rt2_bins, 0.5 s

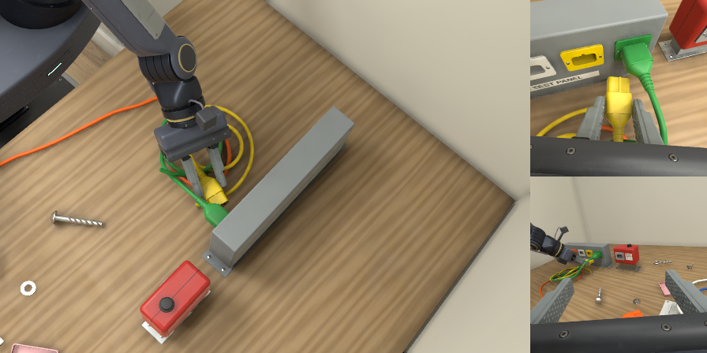R 258 -331 1005, 84 54 -7, 54 -84 -7, 110. L 547 74 857, 66 -25 -71, -36 -93 0, 32. Camera 772 -240 1841, -15 36 -92, 75 65 13

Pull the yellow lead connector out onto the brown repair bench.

0 128 128 128 128 128 128 0 122 155 117 132 155 165 255
